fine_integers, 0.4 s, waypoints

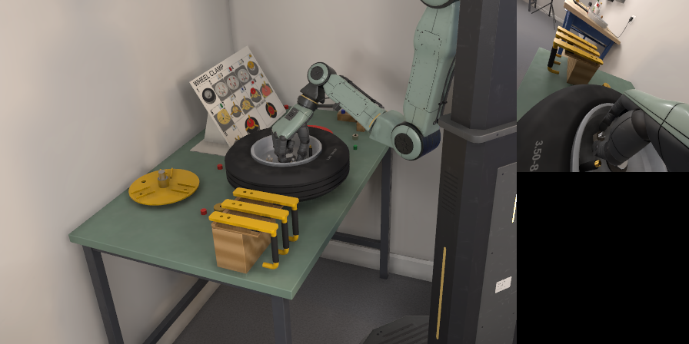R 432 229 846, 0 0 -100, -5 100 0, 11, tips 19 35 148, 20 77 150, 8 52 89, -13 48 79. Base. Camera -956 907 1647, 82 -33 -47, -42 -91 -8
43166,22895,84606,-709,31382,8,1061,1949,3508,14845,2049,7743,15009,766,5214,8903,-1309,4826,7947,0,0,0

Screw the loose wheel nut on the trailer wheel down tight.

43212,22864,84634,-623,31437,-27,0,1962,4118,14771,2157,6964,15014,752,5229,8931,-1309,4862,7901,-19,0,-6
